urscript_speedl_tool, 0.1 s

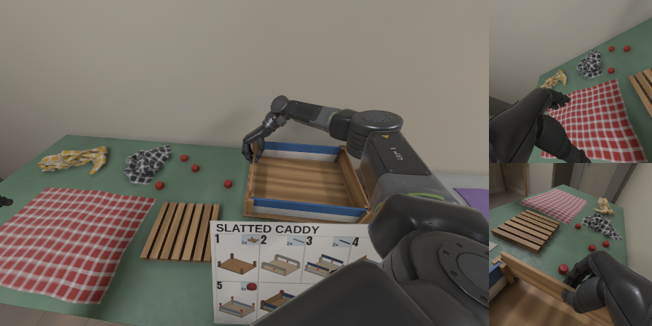R 35 493 512, 0 93 -36, -100 2 4, 3, tips 15 36 124, 21 54 125, 4 54 124, -13 53 122, -27 51 108. L -479 315 146, 0 100 0, 26 0 -97, 96, tips 15 12 123, 21 -106 124, 4 -106 125, -13 -107 122, -28 -104 102. Base. Head -25 45. Camera 628, 0 71 71, 100 0 0

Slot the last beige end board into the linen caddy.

speedl(in_tool([-0.015, 0.001, 0.015, 0.00, 0.00, 0.00]), a=5) # right
rq_move(255) # right
set_thumb([0.000, 0.000, 0.000]) # right
set_index([0.000, 0.000, 0.000]) # right
set_middle([0.000, 0.000, 0.000]) # right
set_ring([0.000, 0.000, 0.000]) # right
set_little([0.000, 0.000, 0.000]) # right
speedl(in_tool([0.000, 0.000, 0.000, 0.00, 0.00, 0.00]), a=5) # left
rq_move(0) # left
set_thumb([0.000, 0.000, 0.000]) # left
set_index([0.000, 0.000, 0.000]) # left
set_middle([0.000, 0.000, 0.000]) # left
set_ring([0.000, 0.000, 0.000]) # left
set_little([0.000, 0.000, 0.000]) # left
set_base([0.000, 0.000, 0.00])
set_head([0.00, 0.00])
